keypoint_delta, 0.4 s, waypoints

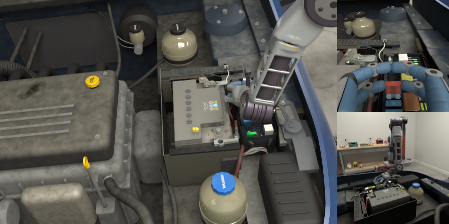R 156 876 932, -2 50 87, 100 -1 3, 0, tips 18 -9 130, 18 4 130, -18 21 131, -18 -21 131. Camera 889, -8 72 69, 99 11 0

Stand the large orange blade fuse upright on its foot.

R500500490495501499504501499t500502500i500498498m500497499r500503499
